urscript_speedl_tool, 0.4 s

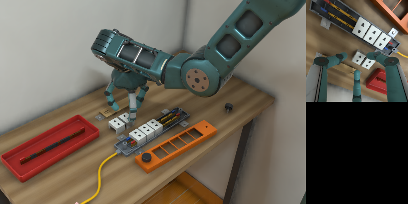R -34 678 846, 0 100 0, -71 0 -70, 58, tips 0 -37 153, 32 19 153, -32 18 152. Base. Camera 733, 3 61 79, 100 -5 0

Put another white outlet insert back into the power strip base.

speedl(in_tool([-0.002, 0.002, 0.038, 0.00, 0.00, 0.00]), a=5)
rq_move(155)
set_thumb([0.000, 0.000, 0.000])
set_index([0.000, 0.000, 0.000])
set_middle([0.000, 0.000, 0.000])
set_base([0.000, 0.000, 0.000])
